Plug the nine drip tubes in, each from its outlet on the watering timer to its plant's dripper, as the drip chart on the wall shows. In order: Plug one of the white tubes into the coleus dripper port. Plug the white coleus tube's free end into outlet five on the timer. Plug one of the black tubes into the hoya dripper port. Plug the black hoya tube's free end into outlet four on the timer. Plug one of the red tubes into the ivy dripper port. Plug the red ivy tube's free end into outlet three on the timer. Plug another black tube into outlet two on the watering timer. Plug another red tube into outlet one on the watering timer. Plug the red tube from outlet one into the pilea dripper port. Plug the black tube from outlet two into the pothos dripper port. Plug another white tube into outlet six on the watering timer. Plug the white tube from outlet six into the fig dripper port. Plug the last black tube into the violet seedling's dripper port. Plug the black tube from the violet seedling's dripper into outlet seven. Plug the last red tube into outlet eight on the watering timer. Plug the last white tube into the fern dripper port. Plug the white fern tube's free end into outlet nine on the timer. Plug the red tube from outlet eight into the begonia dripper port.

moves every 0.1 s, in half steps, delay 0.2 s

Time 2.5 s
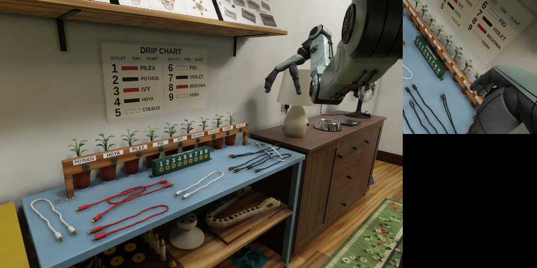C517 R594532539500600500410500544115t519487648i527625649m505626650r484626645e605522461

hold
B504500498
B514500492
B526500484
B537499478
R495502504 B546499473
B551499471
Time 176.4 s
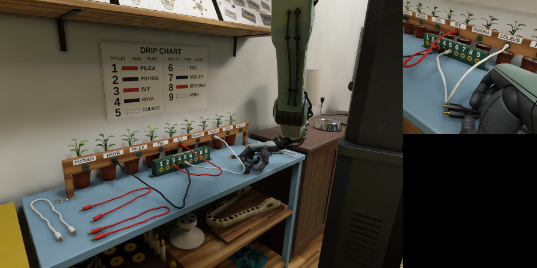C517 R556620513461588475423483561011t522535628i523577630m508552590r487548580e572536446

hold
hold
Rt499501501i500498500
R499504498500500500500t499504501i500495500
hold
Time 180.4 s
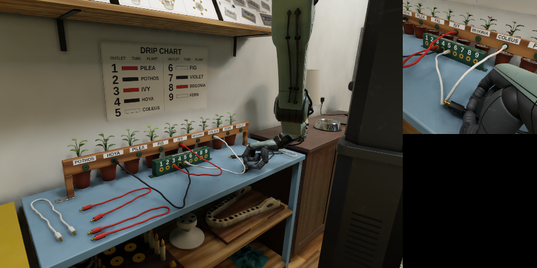C517 R558617517461589475422483561000t523544629i526563630m508554576r486552568e573534449

Rt500508496i501493497m500500501
Rt500505498i501496499m500499502r500499502
Ri501496498m500499504r500498503
R497500505499502498500m500499505r500498504
R491500518500508494500t500506497r500499504
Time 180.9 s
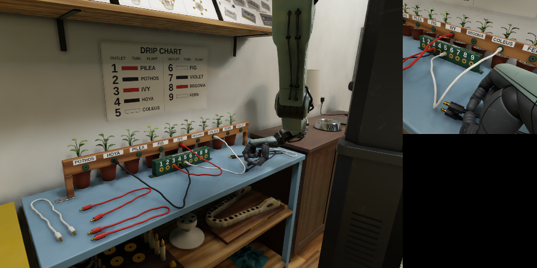C517 R559615519461588475422483561000t523543630i525563631m508554577r486551568e574532450

R485498530499514490500m500499503
R481498538498518486500
R481500540498520486500m500500502
R482510535498518488500
R486516530498514488500r500499501
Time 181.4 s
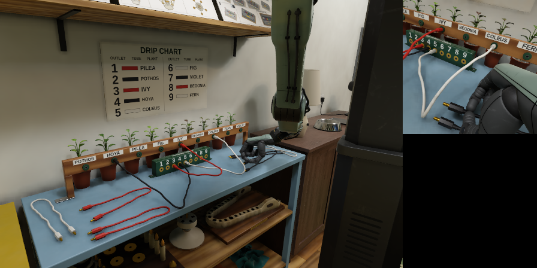C517 R556615525465591477427489568000t523543630i525563631m508552582r486550573e570535448

R492518521499512490500m500500501
R495520516499510492500r500499502
R495522512498508494500m500500501
R497520509499506496500
R499512504m500500501
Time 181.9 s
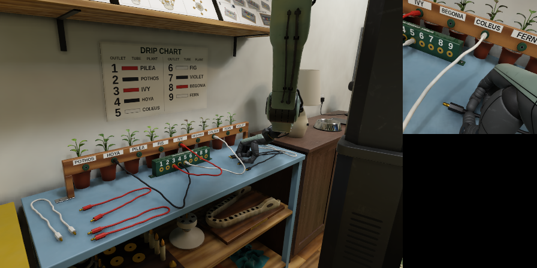C517 R553620533472594479437499578000t523543630i525563631m508553583r487549574e566535450

R500504500501500497500
hold
R499500498m500500499r500501499
hold
Rt500505497
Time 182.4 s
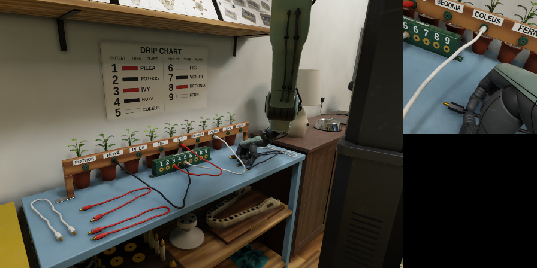C517 R553622534473594479438500579000t523543630i525563631m508553584r487549575e565534451

Rt500501498i500502499m500500502r500499502
Rt499494499i498511499m500500505r500499504
Rt499490501i498516500m499500506r500499505
Rt500490500i498514500m499500503
Rt500494500i499507500m500500502r500500502
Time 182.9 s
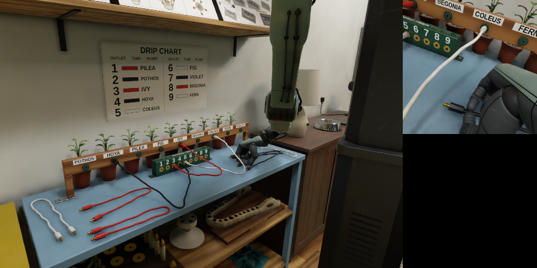C517 R553622534473594479438500579001t523541628i525569630m508553587r487549577e565535450

hold
hold
R500492500
R500472500
R499450498
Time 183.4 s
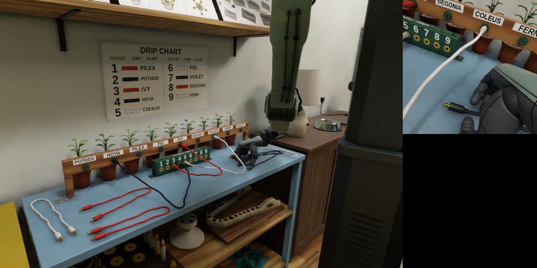C517 R553622534473594479438500579014t522533629i523579630m508552590r487548580e565535450

R503430497501502502500t500501500
R506422494499504503500
R508414493499506503500
R512406492499506503500
R518406486499510504500
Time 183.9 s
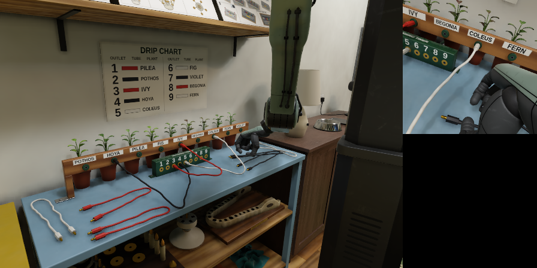C517 R553605533472594480440499580013t522533629i523579630m508552590r487548580e563540442

R527416481500516506500
R540446468499522509500
R551484463499528511500
R548532466501528508500
R537568471502522506500
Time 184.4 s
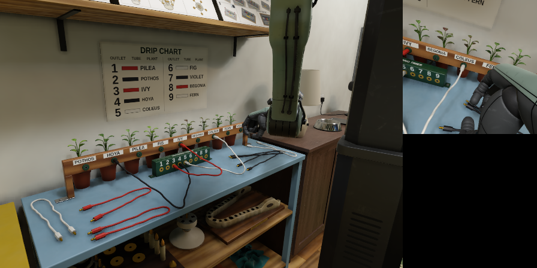C517 R561585527465593486454496589013t522534629i523579630m508552590r487548580e564545431

R523588480501516504500
R513590487501510502500
R502576493
R496558495500502500500
R497530497
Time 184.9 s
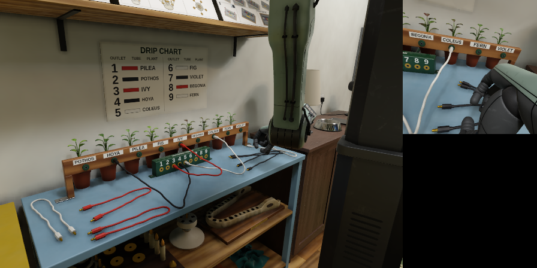C517 R568604522459591493469493595013t522534629i523579630m508552590r487548580e563548424

hold
R499500498
hold
R496504499t500501500i500499500
R477518493500494500500t500502499i500498499m500500499r500500499
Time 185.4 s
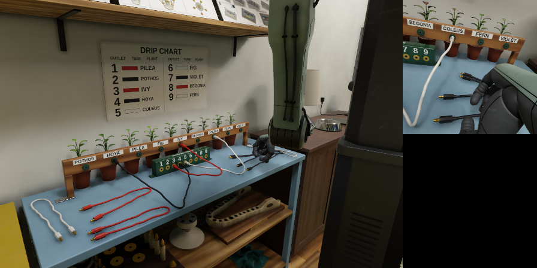C517 R568610521459591493469493595013t522534629i523579630m508552590r487548580e563548424

R460534486500488500500t500501500i500499500m499500500r500500501
R458542486500488500500t500501500i500499500m500500499r500500499
R467542490500492500500t500499500i500500501m500500501r500500501
R480536492
R492530494502498499500
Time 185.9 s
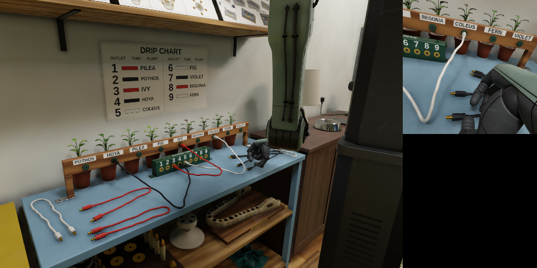C517 R560617519460591490462493592011t522535629i523578630m508552589r487549579e561548423

R497516499
R500506500
Rt499500501
hold
Rt499501502i500498500
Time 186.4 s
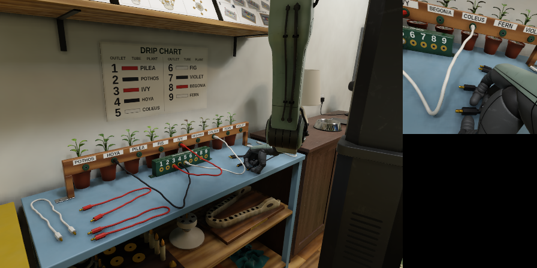C517 R558622518460591490461493592012t523534628i523578631m508552590r487549580e561548424

Rt499504501i501495500
hold
Ri501495500
Ri500495500
Rt498502501i500495500
Ri500495500
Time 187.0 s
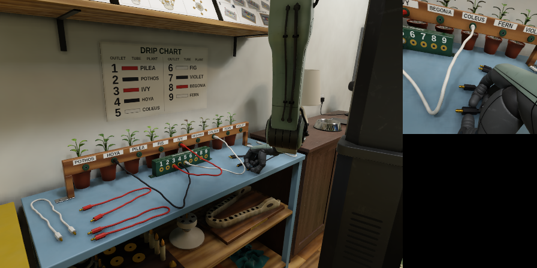C517 R558622518460591490461493592006t524538628i524573631m508552590r487549580e561548424

Rt499501499i501497498m500500499r500500499
Rt500508496i502491494m500500497r500500497
Rt501515493i503486491m500499496r500500496
Rt501516492i503485491m500500496
R500502500t501517493i503485493m500500496r500500496
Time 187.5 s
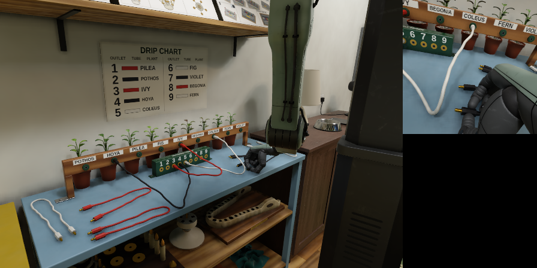C517 R558622518460591490461493592002t524539627i525568630m508552589r487549579e561548424

Rm500500496
Rm500500496r500500497
Rt501517492i503485492m500500496r500501497
hold
Rm500500496r500501497
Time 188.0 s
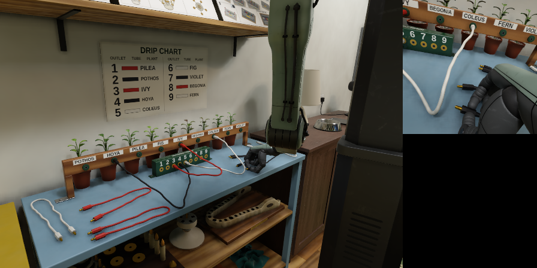C517 R558622518460591490461493592000t524540628i525566629m508552582r487549573e561548424

R500502500
R500490500m500501497r500501497
R501472502
R509450510499506503500t501514493i502488493m500501498r500501498
R521436519499510504500t500510495i501491495m500501498r500501498
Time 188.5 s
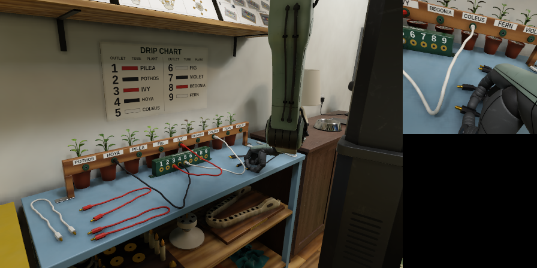C517 R558622518460591490461493592000t523541628i525566630m508553577r486550570e561549423

R533426531500516506500t500508497i501494497
R543420541500518506500t501510496i502492496r500501499
R546416544500520506500t500508496i501493497
R546416544499520509500
R546418544501520508500
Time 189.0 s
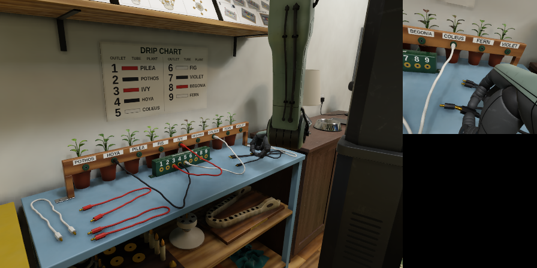C517 R565603524456590495472492596001t523540628i525567630m508554575r486552567e563548424

R543418543501520508500
R543418543502522508500t500507497i501493497m500500501
R545418542502522506500t501509496i502492496
R543418543502520506500t501511494i502490494r500500501
R543418543502520508500t501513494i502488493
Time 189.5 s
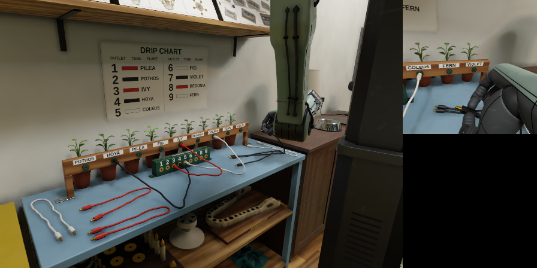C517 R577580537449586505492490599001t523541628i525567631m508554575r486552567e569544431

R545418542502520508500t501510495i502491495m500500499
R545418542504520507500t500507497i501494497r500500499
R540416540504522505500
R534414535504524505500
R512414519505528503500t501509496i502492496m500500501r500500501
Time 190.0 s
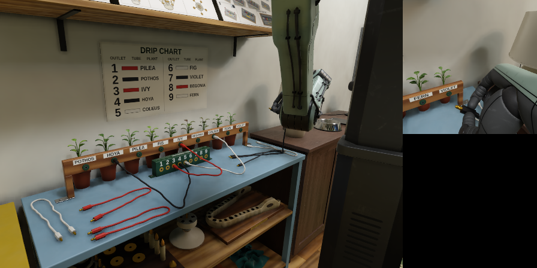C517 R590555551445582518515488598001t523541628i525567631m508554575r486552567e577537441

R482420497504530501500t501511495i502490494
R452438474503528497500t501513494i502487493
R431464455501524496500t502515492i503486491
R419482444500520494500t502517491i504484490
R415492437498518492500
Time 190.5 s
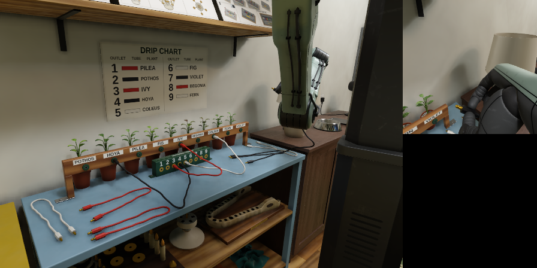C517 R588534552452581535540485590000t523541628i524567630m508554576r486552568e569541437

R412496436498516492500t502518491i504482490
R410496436498516492500
R410496435496516493500
R410496435496516495500
R415496439496516495500
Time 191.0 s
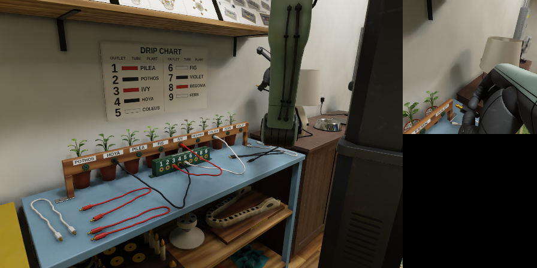C517 R565531535465584542555482581000t524542628i525567631m508554576r486552568e553550421

R420496442496514493500
R423496445496514493500
R427498448494512496500
R430500451494512496500
R430504453494512496500
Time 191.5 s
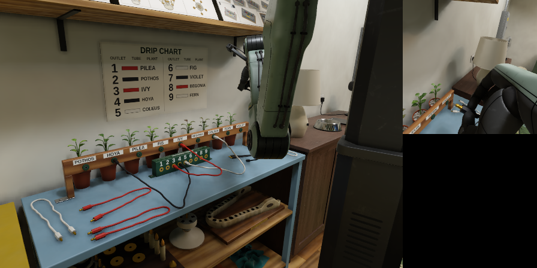C517 R543529519477586546567480572000t524542628i525567631m508554576r486552568e544553411

R429514456494512496500
R427522456496510493500
R424536459496510493500
R421552462494508496500
R426568471494506496500
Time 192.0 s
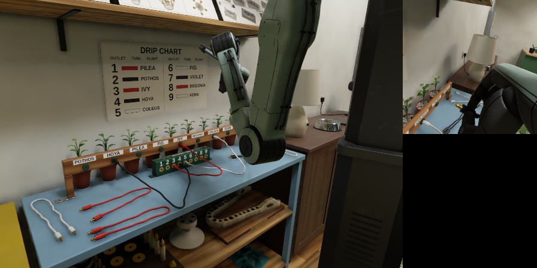C517 R526531507486588546574478564000t524542628i525567631m508554576r486552568e540553406

R433580480496504495500
R439588486497502497500
R444590489497502497500
R444590491
R444590491499500498500
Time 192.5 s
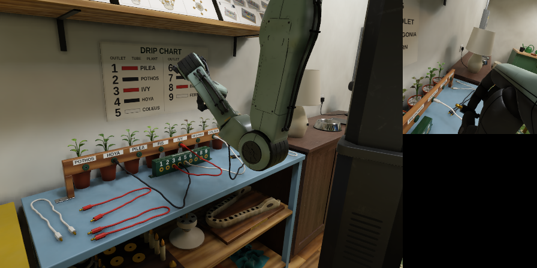C517 R506553500493589545577476559000t524542628i525567631m508554576r486552568e540554399

R447590492499502498500
R447588492499502496500
R444588491
R444588491497500499500
R448588494497502499500
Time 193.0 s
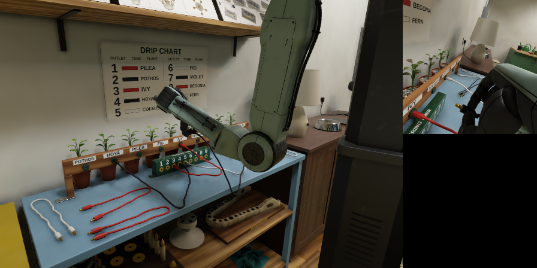C517 R490578498498589545577473557000t524542628i525567631m508554576r486552568e537553400

R450586495497502499500
R458580499499500498500
R468576504
R478570509
R485564511
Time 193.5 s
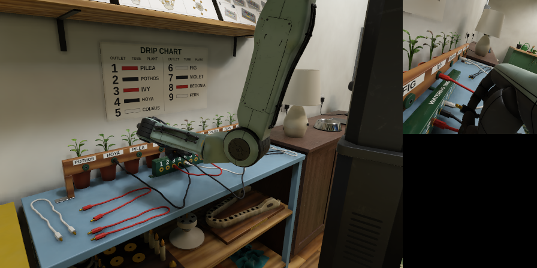C517 R477602497501589545578471556000t524542628i525567631m508554576r486552568e527552405

R489556512
R491546511498500501500
R494524506
Rt501519490i504481488
R500500500t500515493i503484491m500500499r500500499
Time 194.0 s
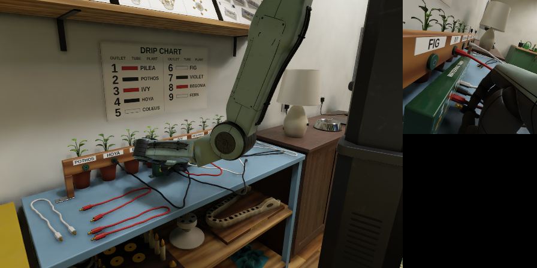C517 R474617500500589545578471556000t524542628i525567631m508554576r486552568e521550409

hold
Rt500512495i502488493
Rt500510495i501489494
Rt500512494i501487493
Rt500510496i502490495
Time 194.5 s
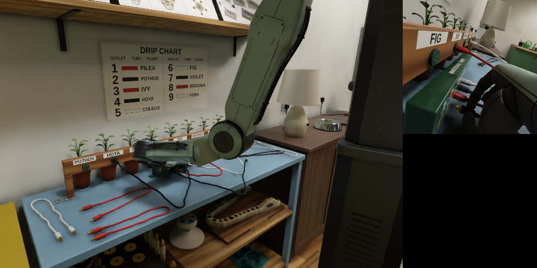C517 R474617500500590545578472556000t523541629i525567631m508554575r486552567e521550410

hold
Rt500511495i502489494m500500501
R497500499496504501500
R492500501494512502500t501510496i502490495
R490498501492514502500t501512494i502488493
